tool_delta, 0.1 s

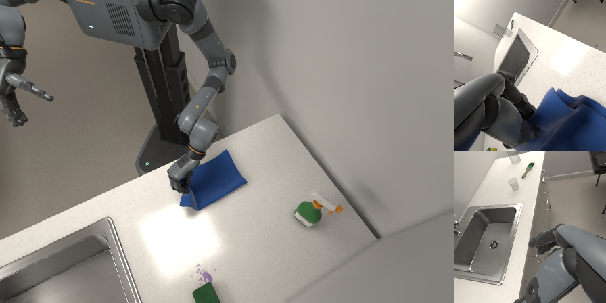R -517 627 465, 57 65 -51, -82 41 -40, 96, tips 17 -13 122, 29 106 124, 6 107 125, -18 107 121. L -126 902 357, 10 93 -35, 87 9 49, 2, tips 16 -34 124, 24 -53 126, 6 -53 126, -13 -48 121. Camera 1890, 2 88 48, 100 -3 0

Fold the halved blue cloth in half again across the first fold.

R500500500500500500500 L492536473504502497498t506460480i498525488m500513493r499499500
